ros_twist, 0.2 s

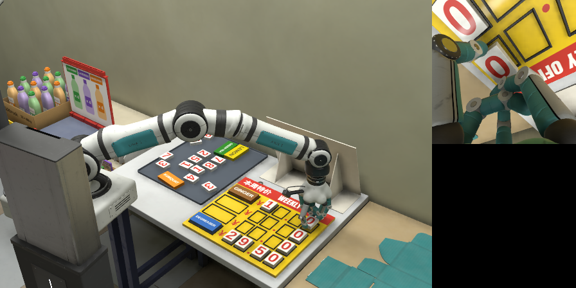R 445 -610 43, 0 0 -100, 98 -18 0, 41, tips 0 -46 146, -14 4 118, 12 16 147, -12 16 147, 20 7 91. Base. Camera -870 -1069 1173, 72 45 -52, 51 -86 -4

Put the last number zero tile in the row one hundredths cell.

twist: {linear: {x: 0.000, y: 0.000, z: 0.000}, angular: {x: 0.00, y: 0.00, z: 0.00}}
gripper: {position: 0.028}
thumb: {thumb_x: 0.000, thumb_y: -0.010, thumb_z: 0.010}
index: {index_x: 0.000, index_y: 0.000, index_z: 0.000}
middle: {middle_x: 0.008, middle_y: 0.028, middle_z: 0.007}
ring: {ring_x: -0.011, ring_y: 0.027, ring_z: 0.008}
little: {little_x: 0.000, little_y: 0.000, little_z: 0.000}
cmd_vel: {linear: {x: 0.000, y: 0.000}, angular: {z: 0.00}}
